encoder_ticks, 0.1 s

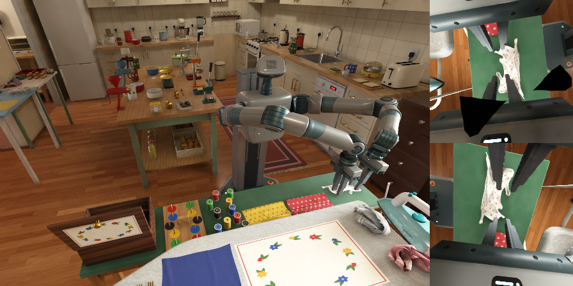R joints 114 -4 -118 76 -57 69 -21, 614 112 835, -1 0 -100, 100 -2 -1, 22. L joints 102 47 -100 100 109 -74 -40, 614 211 838, -1 -30 -95, -100 1 1, 23. Torso joints 524. Base. Camera 1226 -654 1633, -81 23 -54, 29 96 -3
3345,1999,703,2913,1395,2838,1810,22,3205,2586,915,3190,3284,1202,1593,23,524,0,0,2048

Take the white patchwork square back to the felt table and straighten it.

3338,1991,702,2889,1395,2842,1798,22,3192,2582,923,3173,3301,1227,1575,23,524,0,0,2048
